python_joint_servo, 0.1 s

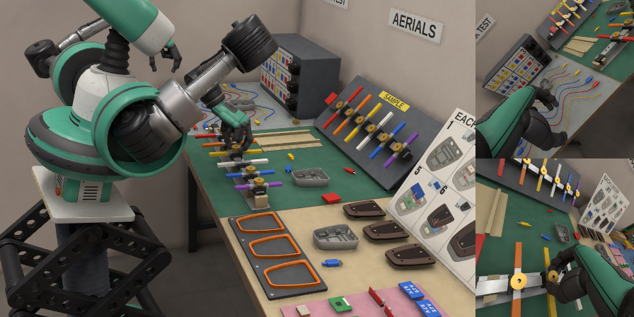R joints 140 6 -115 114 95 -89 145, 419 6 73, 1 0 -100, 70 -71 0, 17, tips 15 31 124, 24 63 125, 7 63 125, -10 43 56, -22 42 51. L joints 119 109 -82 105 108 -80 -27, 398 500 173, 0 1 -100, -90 43 0, 50, tips 15 -14 125, 24 -79 125, 7 -80 125, -10 -40 66, -21 -39 59. Torso joints 164. Base. Camera -244 -1181 670, 45 79 -42, 88 -48 4
right.servo_j([2.450, 0.097, -2.006, 1.993, 1.665, -1.548, 2.523])
right.gripper.move(0.017)
right.move_thumb(0.015, 0.031, 0.124)
right.move_index(0.024, 0.063, 0.125)
right.move_middle(0.007, 0.063, 0.125)
right.move_ring(-0.010, 0.043, 0.056)
right.move_little(-0.022, 0.042, 0.051)
left.servo_j([2.073, 1.894, -1.435, 1.831, 1.884, -1.400, -0.475])
left.gripper.move(0.050)
left.move_thumb(0.015, -0.014, 0.125)
left.move_index(0.024, -0.079, 0.125)
left.move_middle(0.007, -0.080, 0.125)
left.move_ring(-0.010, -0.040, 0.066)
left.move_little(-0.021, -0.039, 0.059)
torso.move(0.164)
base.move(0.000, 0.000, 0.000)

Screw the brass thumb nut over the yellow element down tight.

right.servo_j([2.386, -0.007, -2.021, 1.760, 1.912, -1.698, 2.809])
right.gripper.move(0.002)
right.move_thumb(0.017, 0.048, 0.118)
right.move_index(0.023, 0.055, 0.122)
right.move_middle(0.006, 0.055, 0.121)
right.move_little(-0.021, 0.041, 0.051)
left.servo_j([2.071, 1.894, -1.440, 1.831, 1.884, -1.395, -0.477])
left.move_little(-0.021, -0.039, 0.060)
torso.move(0.166)
